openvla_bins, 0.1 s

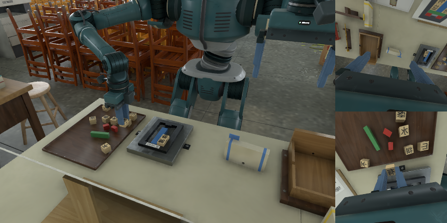R -156 26 798, 2 84 55, 39 -51 77, 23. L 244 -73 458, 2 84 54, -91 -21 36, 110. Base. Camera 538, -2 -84 -54

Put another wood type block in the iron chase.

139 129 127 128 102 112 30 128 128 128 128 128 128 255 128 128 128
